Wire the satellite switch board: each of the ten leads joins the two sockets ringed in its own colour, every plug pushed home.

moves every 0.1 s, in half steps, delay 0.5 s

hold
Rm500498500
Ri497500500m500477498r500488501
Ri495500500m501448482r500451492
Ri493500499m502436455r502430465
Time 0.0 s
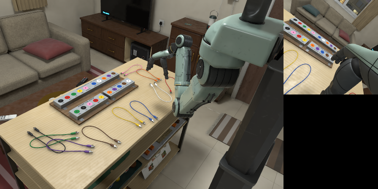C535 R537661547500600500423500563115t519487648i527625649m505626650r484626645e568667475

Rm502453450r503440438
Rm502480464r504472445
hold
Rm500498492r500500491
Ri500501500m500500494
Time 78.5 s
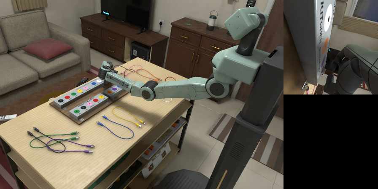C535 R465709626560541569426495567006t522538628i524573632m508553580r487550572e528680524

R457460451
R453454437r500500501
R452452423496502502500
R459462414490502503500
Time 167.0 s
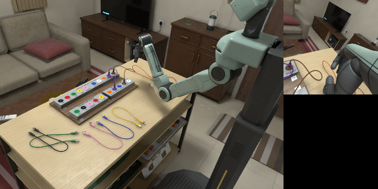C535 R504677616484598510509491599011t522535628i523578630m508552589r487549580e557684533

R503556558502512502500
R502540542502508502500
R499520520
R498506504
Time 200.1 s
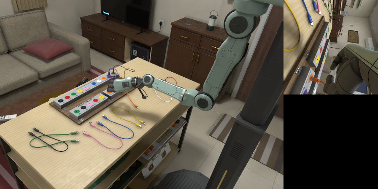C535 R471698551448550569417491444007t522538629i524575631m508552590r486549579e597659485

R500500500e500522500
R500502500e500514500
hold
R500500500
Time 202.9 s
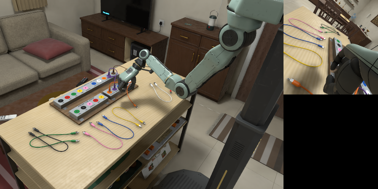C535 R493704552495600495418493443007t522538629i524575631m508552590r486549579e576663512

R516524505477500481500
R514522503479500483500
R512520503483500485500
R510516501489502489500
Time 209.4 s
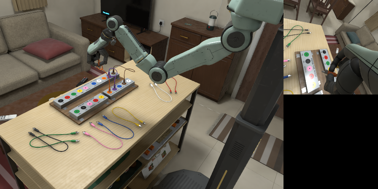C535 R450651537516598510401516495000t523542629i526566631m508554576r487552567e535638510

R474516597528518502500
R488518600530516500500
R502518600528516498500
R516516599528516498500
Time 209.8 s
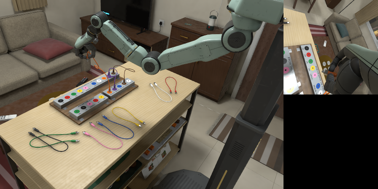C535 R433647550519594527402516512000t523542629i526566631m508554576r487552567e524625509

R531518598526516495500
R541518594526518493500
R549516591524518493500
R550516579522516493500
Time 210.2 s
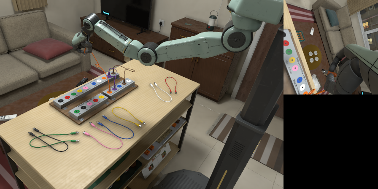C535 R426650573526586544405513530000t523542629i526566631m508554576r487552567e519613513

R543512561516512495500
R530508540510508497500
R515504519506504496500t502509496i500492495
Rt502506497i500495497
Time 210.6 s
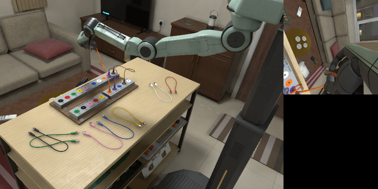C535 R432652592534577554410510543000t523542629i526566631m508554576r487552567e519610517

hold
Rt501505498
hold
hold
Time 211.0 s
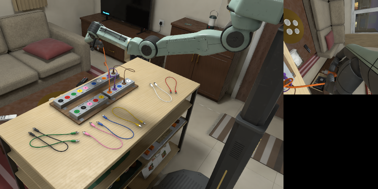C535 R441654606542569559415507553000t523542629i526566631m508554576r487552567e521610521

hold
hold
Re502514500
R502498500
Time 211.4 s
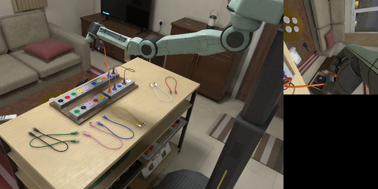C535 R442654606543567560416507553000t524541629i525566631m508554576r487552567e521610521

Re502518500
hold
R500500500500500500500e500518500
Re498522500
Re498524500
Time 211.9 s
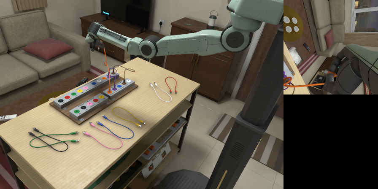C535 R442654606543567560415507553000t524541629i525566631m508554576r487552567e521611521

Re498520500
Re498520502
Re498522502
Re498524502
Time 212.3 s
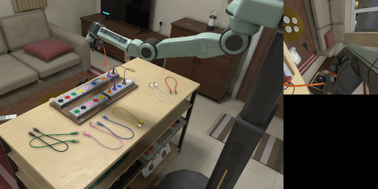C535 R442653606543567560415507553000t524541629i525566631m508554576r487552567e521614521

Re496526502
Re496524502
Re496524502
Re494524502
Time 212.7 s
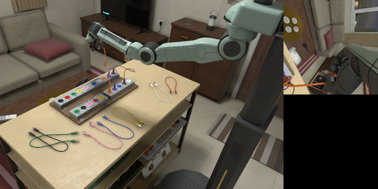C535 R442653606543567560415507553000t524541629i525566631m508554576r487552567e521620521

Re494524502
Re494524502
R500498500e494522504
Re494522504
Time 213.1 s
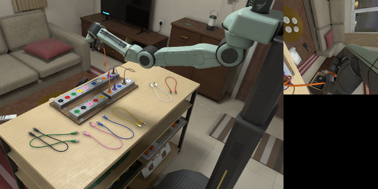C535 R442654606543567560415507553000t524541629i525566631m508554576r487552567e520625521

Re494520504
Re494518504
Re494518504
Re494518504
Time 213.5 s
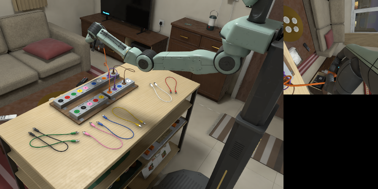C535 R442653606543567560415507553000t524541629i525566631m508554576r487552567e519631522

Re494518504
Re494516502
Re494514502
Re496514502
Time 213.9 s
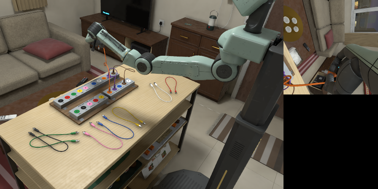C535 R442653606543567560415507553000t524541629i525566631m508554576r487552567e518636523

Re496512502
Re496512502
Re496510502
Re496510502
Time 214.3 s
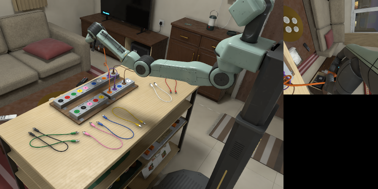C535 R442653606543567560415507553000t524541629i525566631m508554576r487552567e516640523

Re496508502
Re498508502
R500500500e500506502
Re500504500
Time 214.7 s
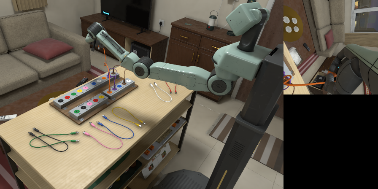C535 R442653606543567560415507553000t524541629i525566631m508554576r487552567e515643524

Re500502500
Re500504500
Re500504500
hold
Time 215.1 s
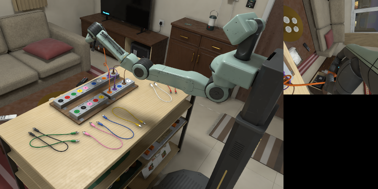C535 R442653606543567560415507553000t524541629i525566631m508554576r487552567e514645524

hold
hold
R500504500e500504502
Re502504500
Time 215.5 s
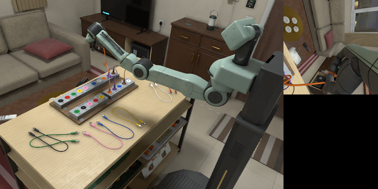C535 R442653606543567560415507553000t524541629i525566631m508554576r487552567e514645524

Re502500502
Re500498498
hold
hold
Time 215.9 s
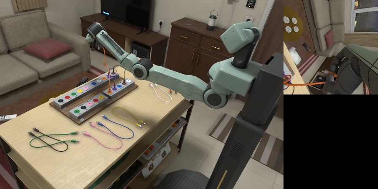C535 R442653606543567560415507553000t524541629i525566631m508554576r487552567e514645524

hold
hold
hold
R507510510502502500500
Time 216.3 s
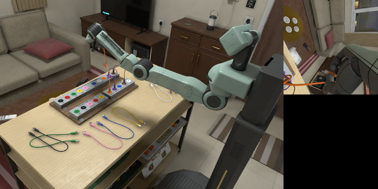C535 R442654606543567560415507553000t524541629i525566631m508554576r487552567e514645524

R513520517506506500500
R509534511508508498500
R500544496510506499500
R497558486512508499500
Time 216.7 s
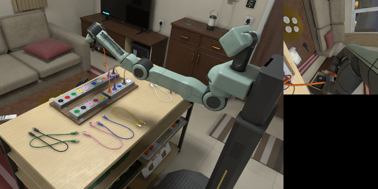C535 R442654606543567560415507553000t524541629i525566631m508554576r487552567e514645524

R499568484512510497500
R499572486512508497500
R499572486514508499500t500506497i501493496
R499572486514508499500t500505498i500494497
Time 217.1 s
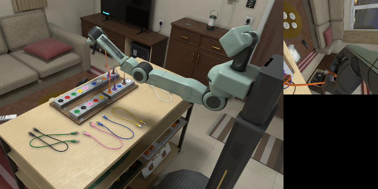C535 R444659609546564561418505557000t524541629i525566631m508554576r487552567e514650525

R499572484514508499500
R499572484514506501500i501495497
R499570486514506501500
R501562488512504499500
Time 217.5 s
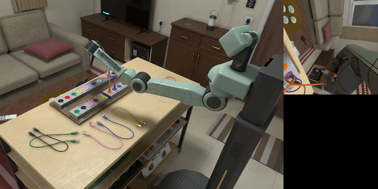C535 R443673605551558564421500562000t524541629i525566631m508554576r487552567e514664520

R501550488510502499500t501507497i501494496
R500526494t501505498i501495497
R500508498
hold
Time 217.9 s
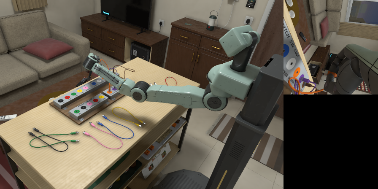C535 R443689602554551567425493566000t523541629i525566631m508554576r487552567e514677516

hold
R504514506502500500500
R509530511506502500500
R517536517506502498500
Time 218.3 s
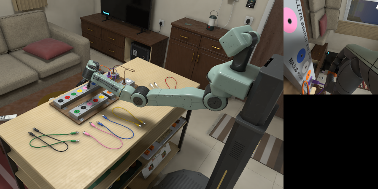C535 R443697600555547569426490567000t523541629i525566631m508554576r487552567e515683513

R521528521506500498500
R521520521
R519516519502500500500
R513512513
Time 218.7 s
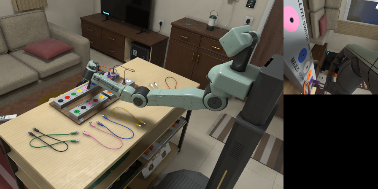C535 R444699601556546569426489567000t523541629i525566631m508554576r487552567e516684513

R508510506
R504508502
R502508502
R500508502
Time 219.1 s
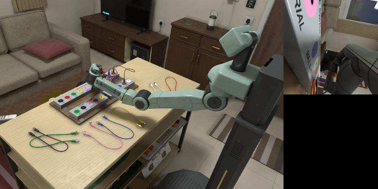C535 R448705606556543570427487567000t523541629i525566631m508554576r487552567e519690514

R500508500
R500506498
R500506500
hold
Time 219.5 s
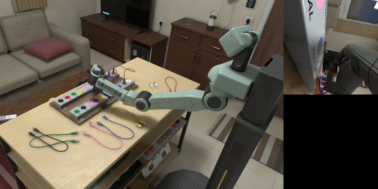C535 R450707607556543571427487567000t523541629i525566631m508554576r487552567e520693515

Rt501506497i501494497
R500504500t501507497i501493497
Rt501508496i501492496
Rt502511495i502490494
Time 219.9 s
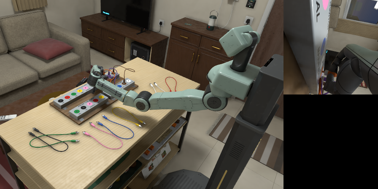C535 R450709607556543571427487567000t523541629i525566631m508554576r487552567e520693515

Rt503516492i503485491m500499501
R502506500t503518491i504484490
R502510500
R502516500i504483490m500500499
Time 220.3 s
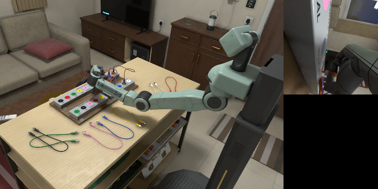C535 R450709607556543571427487567000t523541629i525566631m508554576r487552567e520693515

R502516500
hold
hold
hold
